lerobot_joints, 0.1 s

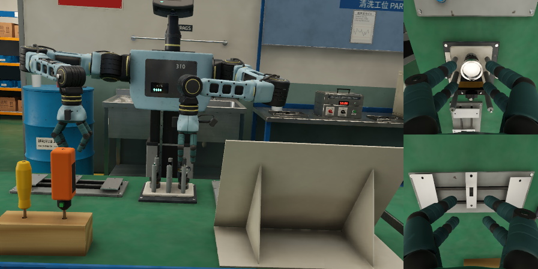R joints 109 76 -114 124 90 -82 -43, 389 -294 126, 0 0 -100, 0 100 0, 39, tips 18 -28 131, 19 27 131, -19 27 131, -19 -27 131. L joints 79 32 -84 107 -99 93 74, 426 70 117, 0 0 -100, 100 -1 0, 41, tips 19 29 131, 19 -28 131, -19 -29 131, -19 28 131. Torso joints 741. Base. Camera 1563 62 415, -98 4 -19, 4 100 5
{"right_j1.pos": 108.5, "right_j2.pos": 75.9, "right_j3.pos": -114.3, "right_j4.pos": 124.2, "right_j5.pos": 90.2, "right_j6.pos": -82.2, "right_j7.pos": -42.5, "right_grip.pos": 35, "right_thumb_x.pos": 18.5, "right_thumb_y.pos": -27.6, "right_thumb_z.pos": 130.7, "right_index_x.pos": 18.6, "right_index_y.pos": 27.3, "right_index_z.pos": 130.8, "right_middle_x.pos": -18.6, "right_middle_y.pos": 27.1, "right_middle_z.pos": 130.7, "right_ring_x.pos": -18.6, "right_ring_y.pos": -27.0, "right_ring_z.pos": 130.6, "left_j1.pos": 79.1, "left_j2.pos": 31.7, "left_j3.pos": -83.6, "left_j4.pos": 107.0, "left_j5.pos": -99.0, "left_j6.pos": 93.2, "left_j7.pos": 73.9, "left_grip.pos": 37, "left_thumb_x.pos": 19.1, "left_thumb_y.pos": 29.0, "left_thumb_z.pos": 130.9, "left_index_x.pos": 18.6, "left_index_y.pos": -28.2, "left_index_z.pos": 130.9, "left_middle_x.pos": -18.6, "left_middle_y.pos": -28.7, "left_middle_z.pos": 130.6, "left_ring_x.pos": -18.6, "left_ring_y.pos": 28.4, "left_ring_z.pos": 130.6, "t1.pos": 741.3, "forward.pos": 0.0, "left.pos": 0.0, "turn_left.pos": 0.0}

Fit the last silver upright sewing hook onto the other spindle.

{"right_j1.pos": 108.6, "right_j2.pos": 75.9, "right_j3.pos": -114.2, "right_j4.pos": 124.3, "right_j5.pos": 90.2, "right_j6.pos": -82.2, "right_j7.pos": -42.3, "right_grip.pos": 35, "right_thumb_x.pos": 18.5, "right_thumb_y.pos": -28.0, "right_thumb_z.pos": 130.6, "right_index_x.pos": 18.6, "right_index_y.pos": 28.0, "right_index_z.pos": 130.6, "right_middle_x.pos": -18.6, "right_middle_y.pos": 27.8, "right_middle_z.pos": 130.6, "right_ring_x.pos": -18.6, "right_ring_y.pos": -27.0, "right_ring_z.pos": 130.6, "left_j1.pos": 79.2, "left_j2.pos": 42.9, "left_j3.pos": -81.7, "left_j4.pos": 117.0, "left_j5.pos": -96.9, "left_j6.pos": 94.4, "left_j7.pos": 73.2, "left_grip.pos": 37, "left_thumb_x.pos": 19.1, "left_thumb_y.pos": 29.3, "left_thumb_z.pos": 130.9, "left_index_x.pos": 18.6, "left_index_y.pos": -28.4, "left_index_z.pos": 130.9, "left_middle_x.pos": -18.6, "left_middle_y.pos": -29.1, "left_middle_z.pos": 130.5, "left_ring_x.pos": -18.6, "left_ring_y.pos": 28.8, "left_ring_z.pos": 130.6, "t1.pos": 741.3, "forward.pos": -0.1, "left.pos": -0.1, "turn_left.pos": 0.0}
